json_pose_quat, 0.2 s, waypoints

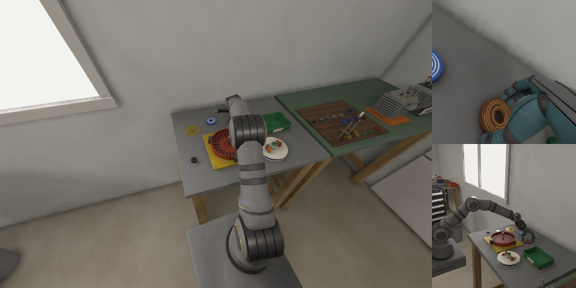R 628 -195 13, 0 0 -100, 80 -59 0, 54, tips 13 4 104, 18 70 105, 3 71 105. Base. Camera 14 131 593, 62 -23 -75, -34 -94 0
{"arm": {"position": [0.628, -0.195, 0.013], "rotation": [0.001, -0.893, -0.451, 0.000], "gripper": 0.054, "thumb": [0.013, 0.004, 0.104], "index": [0.018, 0.070, 0.105], "middle": [0.003, 0.071, 0.105]}, "base": [0.000, 0.000, 0.000]}

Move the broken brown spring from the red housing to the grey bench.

{"arm": {"position": [0.628, -0.195, 0.024], "gripper": 0.057, "thumb": [0.013, 0.003, 0.104], "index": [0.018, 0.072, 0.105], "middle": [0.003, 0.074, 0.105]}}
